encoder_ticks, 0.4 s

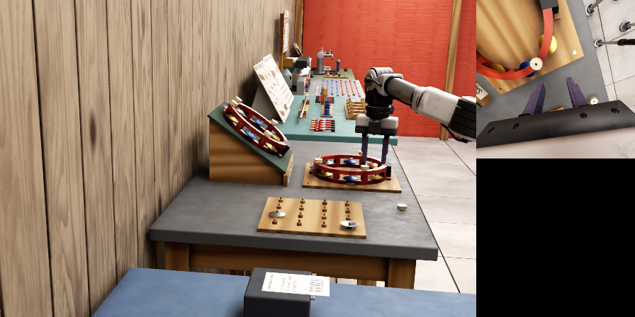R joints -63 97 75 130 76 96 38, 597 -19 101, 1 -1 -100, -96 29 -1, 42. Torso joints 561. Base. Camera 844 1645 490, 8 -97 -23, -100 -9 1
1332,3151,2905,3523,2907,3142,2484,42,561,0,0,2048

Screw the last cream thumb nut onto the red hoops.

1215,3151,2898,3560,2901,3138,2362,42,561,0,0,2048
